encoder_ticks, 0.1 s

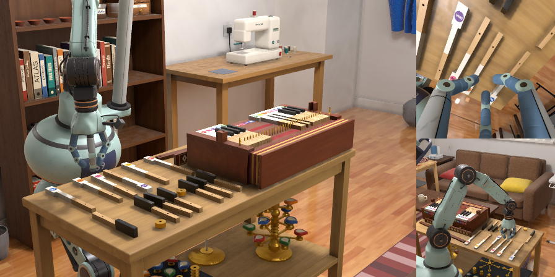R joints 35 16 112 11 44 48, 346 -246 92, 0 2 -100, 0 -100 -2, 30, tips 0 -22 147, 20 11 146, -20 12 146. Torso joints 162. Base. Camera 1543 -1056 602, -66 69 -30, 73 69 -1
2447,2232,3317,2168,2552,2591,30,0,-22,147,20,11,146,-20,12,146,162,0,0,2048

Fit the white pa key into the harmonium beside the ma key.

2509,2295,3271,2172,2538,2525,29,0,-22,147,20,12,146,-20,12,146,162,0,0,2048
